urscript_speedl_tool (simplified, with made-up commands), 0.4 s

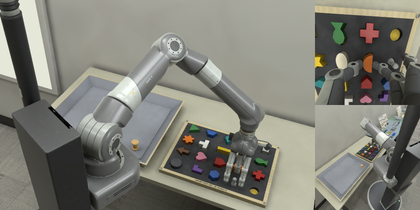R 367 1191 1064, -1 100 -3, -40 -3 -92, 22, tips 0 -24 176, 30 100 173, 0 22 178, -30 100 174. Base. Camera 2042, 1 64 77, 100 -2 0

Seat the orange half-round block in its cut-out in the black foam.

speedl(in_tool([0.000, -0.001, 0.013, 0.00, 0.00, 0.00]), a=5)
rq_move(243)
set_thumb([0.000, 0.000, 0.000])
set_index([0.000, 0.000, 0.000])
set_middle([0.000, 0.000, 0.000])
set_ring([0.000, 0.000, 0.000])
set_base([0.000, 0.000, 0.000])
